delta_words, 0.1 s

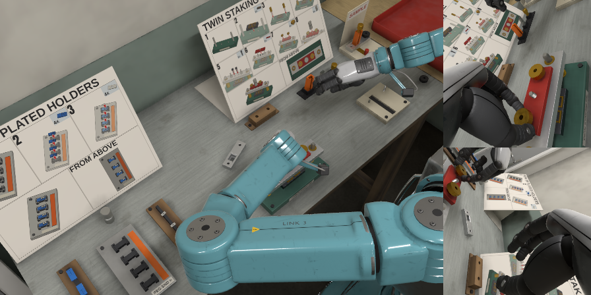R 251 835 795, -47 84 27, -87 -38 -31, 33, tips 15 23 124, 24 71 125, 6 71 125. L 126 893 605, -1 100 1, -8 1 -100, 11, tips 15 -29 124, 16 -65 125, 7 -44 69. Base. Camera 1006, -2 81 59, 100 2 0

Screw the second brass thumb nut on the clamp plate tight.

Rt500500500i501500500m499501500 L right 0 close 11t499488498i502512498m500500500 B500500500
